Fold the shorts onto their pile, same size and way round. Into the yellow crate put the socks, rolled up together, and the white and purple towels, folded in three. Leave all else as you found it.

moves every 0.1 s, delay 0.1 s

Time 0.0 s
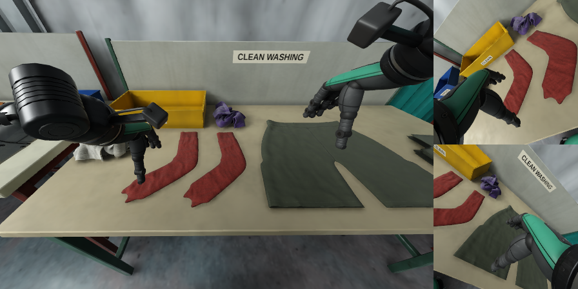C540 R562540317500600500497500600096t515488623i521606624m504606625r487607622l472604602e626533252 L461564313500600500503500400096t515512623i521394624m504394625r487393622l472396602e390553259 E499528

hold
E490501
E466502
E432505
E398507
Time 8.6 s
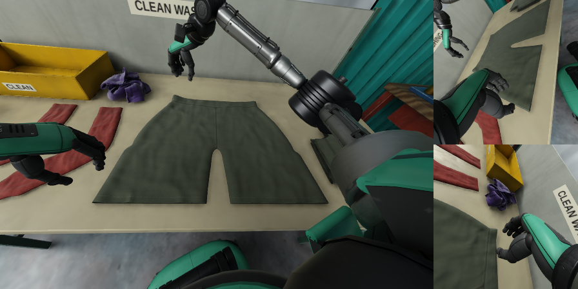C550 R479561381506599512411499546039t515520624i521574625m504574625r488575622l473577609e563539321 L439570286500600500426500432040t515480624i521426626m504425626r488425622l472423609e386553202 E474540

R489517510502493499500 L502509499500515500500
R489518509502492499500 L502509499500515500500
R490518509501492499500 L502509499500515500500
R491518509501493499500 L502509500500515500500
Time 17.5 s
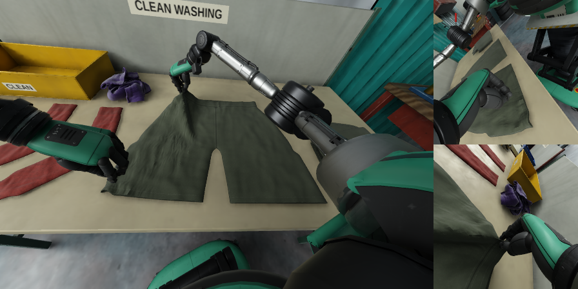C550 R474581392499598520401497511000t514536625i521550626m502550626r488547622l472549610e552545320 L453573286506600501400506495000t513453622i522452625m504449626r488449622l472447610e393561221 E474540

R507492499 L512483500i500499500
R506495500500499501500 L511486500t501501500
R505496500500499501500 L509490500t501501500
R504497500 L506494500
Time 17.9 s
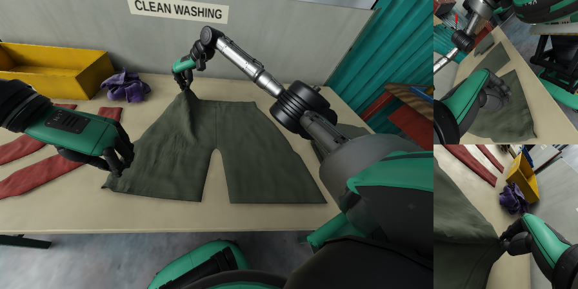C550 R476578392498598520401496510000t514536625i521550626m502550626r488547622l472549610e555545320 L458566287505600501400505495000t513455622i522450625m503449625r488449622l472447610e394559226 E474540

hold
hold
hold
hold
L499500501
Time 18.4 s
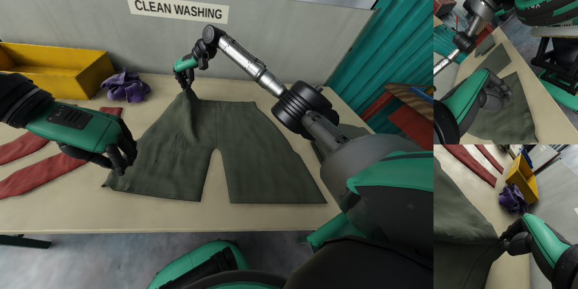C550 R478577392497598520401495510000t514536625i521550626m502550626r488547622l472549610e556545320 L459565287505600501400505495000t513456622i523450625m503449625r488449622l472447610e395559228 E474540

R500500500 L497502502t500505501i501496501m499496501r500496500l500496501
L495504503500501500500t500519503i501483504m499486502r499484501l498484502
L491506505499502500500t500532502i502470502m498468503r500473501l499474501
L489508507500503500500t501531501i501472500m501475500r500472500l501473499
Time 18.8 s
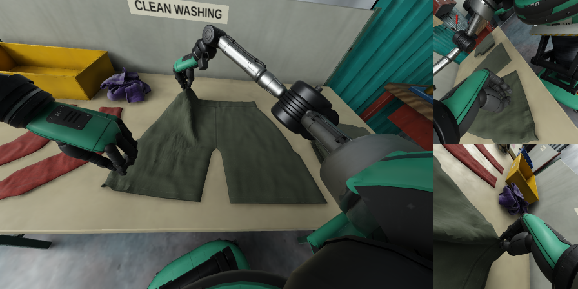C550 R477578392497598520401495510000t514536625i521550626m502550626r488547622l472549610e555545320 L458566288505600500400505496012t513466624i524439628m502440627r487440623l471438611e395559228 E474540

L487510508500503500500i499481498m501486498l502482498
L487512508500503500500i498491498m502492497r500491499l502490498e499499498
L487514508500503500500t501502500i498497499
L488514508500503500500i498499499
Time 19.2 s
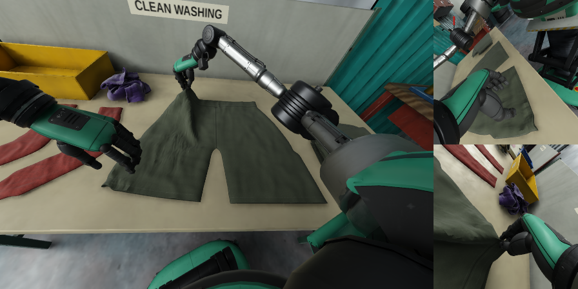C550 R477578392497598520401495510000t514536625i521550626m502550626r488547622l472549610e555545320 L452571291506600500400506500060t514492624i523415626m504418625r487416622l473414609e395560227 E474540

L489515507500503500500m500499500
L490515506500503500500t501499500i499501499
L491515505500503500500
L492515504500503500500
